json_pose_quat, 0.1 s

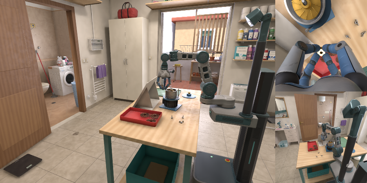R 573 151 220, 1 0 -100, -3 100 0, 16, tips 0 -17 157, 17 0 156, 0 18 157, -18 0 157. Base. Camera 291 1434 585, 36 -88 -29, -93 -38 -1
{"arm": {"position": [0.573, 0.151, 0.220], "rotation": [0.003, -0.015, 1.000, 0.002], "gripper": 0.016, "thumb": [0.000, -0.017, 0.157], "index": [0.017, 0.000, 0.156], "middle": [0.000, 0.018, 0.157], "ring": [-0.018, 0.000, 0.157]}, "base": [0.000, 0.000, 0.000]}

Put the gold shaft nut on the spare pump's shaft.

{"arm": {"position": [0.544, 0.124, 0.257], "rotation": [-0.001, -0.119, 0.993, -0.003], "gripper": 0.002, "thumb": [0.000, -0.001, 0.148], "index": [-0.006, 0.000, 0.142], "middle": [0.000, -0.008, 0.141], "ring": [0.007, 0.000, 0.141]}}
